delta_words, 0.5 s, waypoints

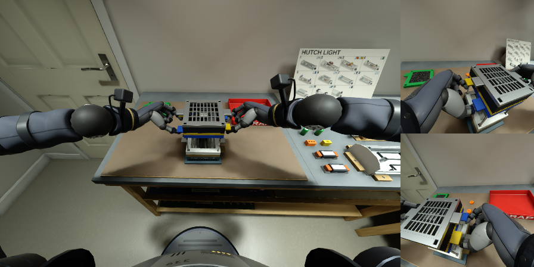R 95 309 318, -72 69 -2, 5 8 100, 26, tips 15 18 125, 15 75 125, 7 44 75, -10 40 66, -21 39 59. L -73 309 321, 75 66 2, -5 9 -99, 26, tips 15 -18 124, 14 -75 125, 6 -44 75, -10 -40 66, -21 -39 59. Base. Head 0 48. Camera 465, 0 74 67, 100 0 0

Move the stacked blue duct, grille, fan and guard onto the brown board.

R left 5 up 20 away 49 ccw 5 open 1t500499500i501499500m500500499r500500500l500500500 L left 3 up 21 away 35 ccw 5 close 2t502499500i501500500m500500499r500500500l500500500 B500500500 E500500
